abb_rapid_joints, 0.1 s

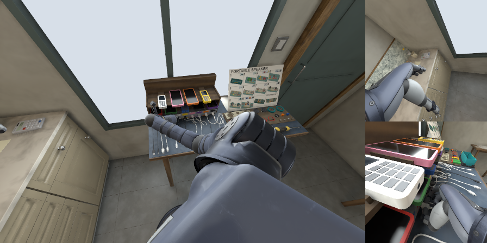R joints 20 20 -13 72 -25 -100 144, 514 -472 18, 37 -37 -85, -67 -74 4, 4, tips 18 34 106, 21 59 109, 6 45 62, -11 43 56, -22 42 51. L joints 84 15 -50 88 46 -108 51, 607 60 454, 0 0 -100, -100 0 0, 96, tips 15 12 123, 21 -106 124, 4 -106 125, -13 -107 122, -28 -104 102. Torso joints 843. Base. Head -53 50. Camera 96 -61 690, 39 -51 -76, -79 -61 0
T_ROB_R: MoveAbsJ [20.0,20.4,-13.2,72.2,-24.6,-99.6,143.9], vmax, fine, tool0;
T_ROB_R: g_MoveTo 3.7;
T_ROB_R: Set_thumb [18.0,33.5,106.3];
T_ROB_R: Set_index [20.7,59.4,109.0];
T_ROB_R: Set_middle [6.4,45.1,62.2];
T_ROB_R: Set_ring [-10.6,43.3,55.6];
T_ROB_R: Set_little [-22.2,41.6,50.7];
T_ROB_L: MoveAbsJ [84.1,15.3,-50.4,88.2,45.5,-107.9,50.6], vmax, fine, tool0;
T_ROB_L: g_MoveTo 96.0;
T_ROB_L: Set_thumb [15.1,12.0,123.1];
T_ROB_L: Set_index [21.1,-105.6,124.2];
T_ROB_L: Set_middle [4.0,-106.2,125.3];
T_ROB_L: Set_ring [-12.6,-106.9,121.5];
T_ROB_L: Set_little [-28.1,-104.4,102.2];
Set_torso [842.8];
Set_base [0.0,0.0,0.0];
Set_head [-52.6,49.7];

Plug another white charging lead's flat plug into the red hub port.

T_ROB_R: MoveAbsJ [20.2,20.3,-13.3,71.9,-24.7,-99.4,143.8], vmax, fine, tool0;
T_ROB_R: g_MoveTo 0.6;
T_ROB_R: Set_thumb [18.5,35.0,105.3];
T_ROB_R: Set_index [20.5,57.9,108.0];
T_ROB_R: Set_middle [6.4,45.1,62.5];
T_ROB_R: Set_ring [-10.8,43.5,55.2];
T_ROB_R: Set_little [-21.8,41.6,50.7];
T_ROB_L: MoveAbsJ [84.1,15.2,-50.4,88.0,45.5,-107.8,50.5], vmax, fine, tool0;
Set_base [0.2,-0.1,0.0];
